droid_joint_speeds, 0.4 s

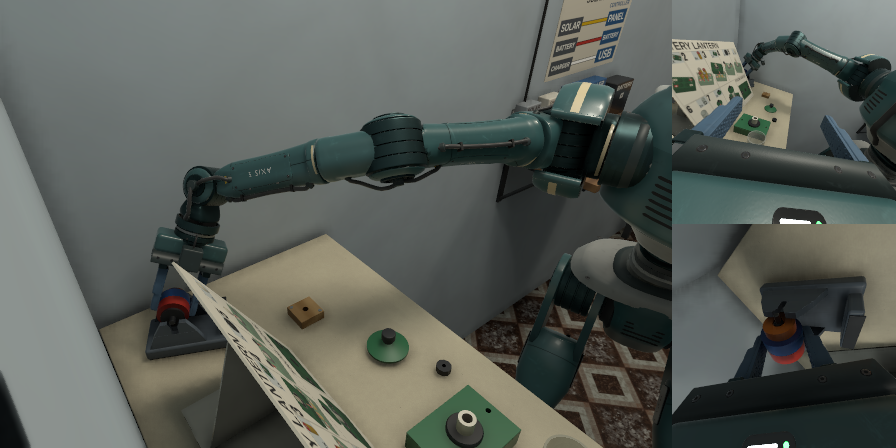R joints 100 33 121 45 88 61 48, 516 -690 84, 49 -6 -87, -65 64 -42, 50. L joints 48 32 -31 94 129 -76 126, 441 48 273, -25 -97 -7, -97 24 7, 110. Torso joints 361. Base. Camera 835 -157 607, -70 -46 -55, -55 84 -1

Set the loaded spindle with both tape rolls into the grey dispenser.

[-0.06, 0.02, 0.04, -0.03, 0.02, -0.03, -0.01, 0.63, 0.00, 0.00, 0.00, 0.00, 0.00, 0.00, 0.00, 0.00, 0.000, 0.000, 0.000, 0.000]
